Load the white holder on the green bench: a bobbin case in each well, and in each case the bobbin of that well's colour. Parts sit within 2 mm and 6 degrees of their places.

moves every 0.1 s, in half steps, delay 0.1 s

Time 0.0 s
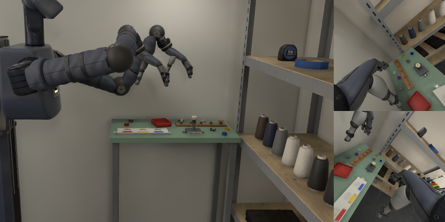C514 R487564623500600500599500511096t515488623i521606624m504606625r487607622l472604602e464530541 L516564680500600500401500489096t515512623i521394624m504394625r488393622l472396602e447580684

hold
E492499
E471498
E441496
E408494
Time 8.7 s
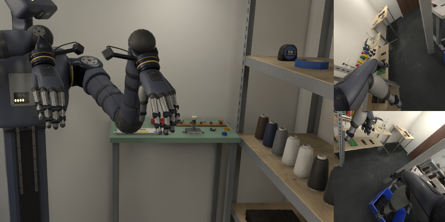C514 R439564476500600500551500414096t515488623i521606624m504606625r487607622l472604602e359530460 L502563473500600500450500586096t515512623i521394624m504394625r488393622l472396602e482580537

B564504569
L504500501 B564504569
B563504566
B559504563
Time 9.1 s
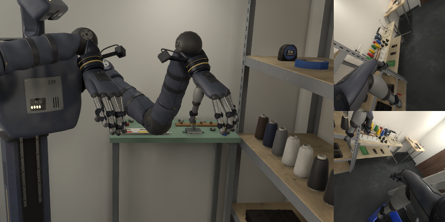C514 R477564470500600500568500426096t515488623i521606624m504606625r487607622l472604602e402530438 L539564480500600500433500574096t515512623i521394624m504394625r488393622l472396602e505580539

L498498502 B553503556
B546502548
L494496501 B537502539
B528501530
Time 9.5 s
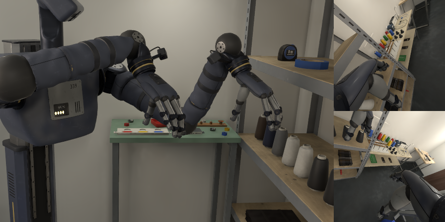C514 R507564470500600500579500438096t515488623i521606624m504606625r487607622l472604602e435530427 L567564491499600500422499562096t515512623i521394624m504394625r488393622l472396602e522580543

L494496501 B517501517
R494498499 L494496499 B506501507
R492498499 B500501509
B499501519
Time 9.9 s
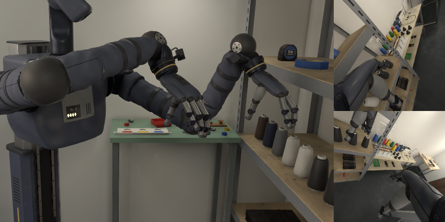C514 R516564471499600500581500442096t515488623i521606624m504606625r487607622l472604602e443530425 L574564494499600500419499559096t515512623i521394624m504394625r488393622l472396602e526580544

R499498504 B500501533
L507504506 B500501545
B500501556
R501500504 L499500504 B500501563
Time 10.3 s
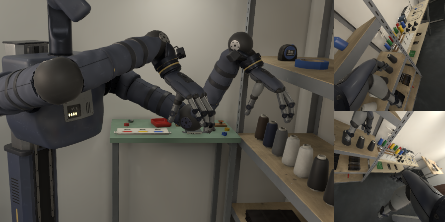C514 R522564483500600500587500451096t515488623i521606624m504606625r487607622l472604602e457530431 L578564512500600500413499549096t515512623i521394624m504394625r488393622l472396602e525580559

B500501569
L497498503 B500501573
L501500503 B500501576
B500501577
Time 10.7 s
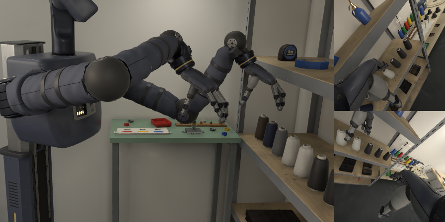C514 R532564508500600500596500470096t515488623i521606624m504606625r487607622l472604602e481530444 L580563549500600500405500530096t515512623i521394624m504394625r488393622l472396602e518580583

B499501575
B499501570
B499501564
B500501556
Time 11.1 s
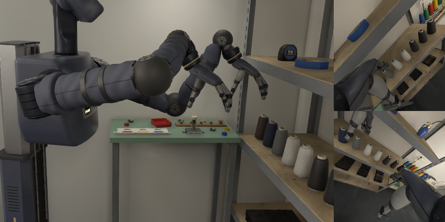C514 R536564536500600500600500492096t515488623i521606624m504606625r487607622l472604602e500530461 L575564587500600500400500508096t515512623i521394624m504394625r488393622l472396602e507580606

L501500496 B500501547
R500500497 B499501535
B499501523
R497498494 L497498494 B499501511
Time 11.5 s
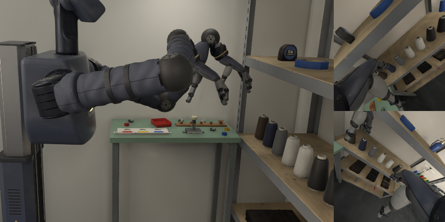C514 R536564553500600500600500505096t515488623i521606624m504606625r487607622l472604602e508530472 L568564607500600500400500496096t515512623i521394624m504394625r488393622l472396602e499580616

L500498494
R502500496
hold
hold
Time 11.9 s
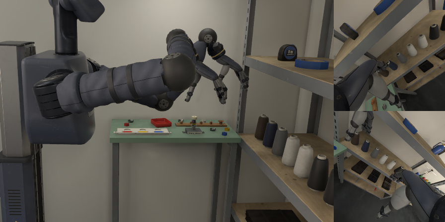C514 R536564553500600500600500506096t515488623i521606624m504606625r487607622l472604602e509530472 L567563608500600500400500494096t515512623i521394624m504394625r488393622l472396602e499580616

L498500501
hold
hold
B500500500
R500494500 L500494500
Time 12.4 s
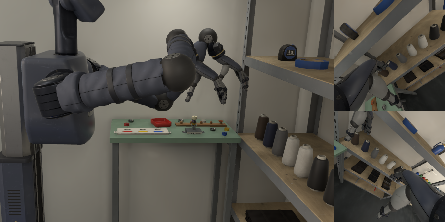C514 R536564553500600500600500506096t515488623i521606624m504606625r487607622l472604602e508530472 L567564608500600500400500494096t515512623i521394624m504394625r488393622l472396602e499580616

R500482500e500482500 L500482500e500482500
R500468500e500466500 L500468500e500468500
R497456500e500458500 L499456498e500458500
R497446500e498454501 L497448500e503450500
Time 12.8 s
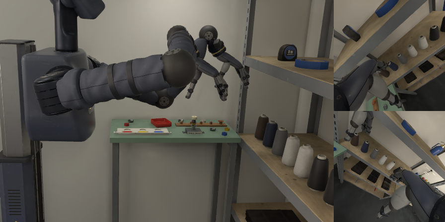C514 R536559554500600500600500506096t515488623i521606624m504606625r487607622l472604602e508524472 L567559609500600500400500494096t515512623i521394624m504394625r488393622l472396602e499574616

R500450500e498454501 L500450500e502452499
R500458500e500458500 L500458500e500458500
R500460500e500458500 L500458500e500458500
R500458500e500458500 L500458500e500458500
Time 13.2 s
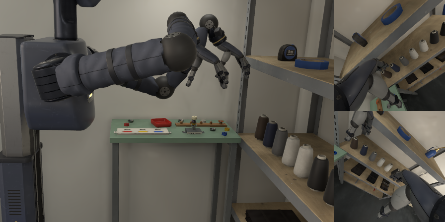C514 R536548554500600500600500506096t515488623i521606624m504606625r487607622l472604602e508514472 L567548608500600500400500494096t515512623i521394624m504394625r488393622l472396602e500564616

R500460500e500460500 L499460498e500460500
R500462500e500462500 L499462498e500462500
R500462500e500462500 L498462501e500462500
R500460500e500460500 L498460501e500460500
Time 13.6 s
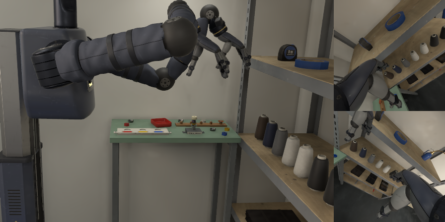C514 R536540553500600500600500506096t515488623i521606624m504606625r487607622l472604602e508506472 L567539608500600500400500494096t515512623i521394624m504394625r488393622l472396602e500555616

R500460500e500460500 L500460500e500460500
R499466498e502464499 L500466500e497464500
R499478498e502472499 L500478500e496476501
hold
